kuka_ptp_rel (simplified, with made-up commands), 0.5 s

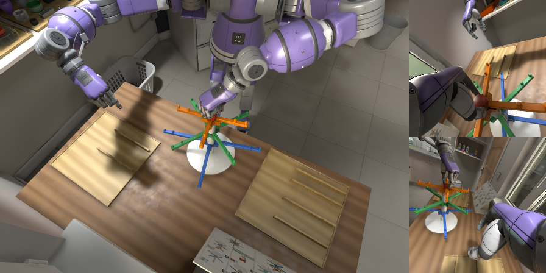R joints 94 74 -61 75 122 -81 -42, 479 -384 317, -11 24 -97, 68 73 10, 29, tips 15 16 125, 15 77 125, 6 43 74, -10 40 66. L joints 135 23 -115 102 104 -35 10, 470 -64 290, 1 0 -100, -42 91 0, 17, tips 15 -24 124, 15 -67 125, 6 -45 64, -10 -43 56. Torso joints 480. Base. Camera 930 -16 918, -51 -8 -86, -14 99 -1

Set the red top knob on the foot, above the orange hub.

R: GRIP(28.7)
L: PTP_REL {A1 -0.12, A2 0.02, A3 0.09, A4 -0.05, A5 0.04, A6 -0.07, A7 -0.33}
L: GRIP(25.6)
L: SET_thumb({thumb_x -0.8, thumb_y 21.5, thumb_z 3.7})
L: SET_index({index_x -2.5, index_y -21.2, index_z 4.1})
L: SET_middle({middle_x 0.0, middle_y 0.0, middle_z 1.3})
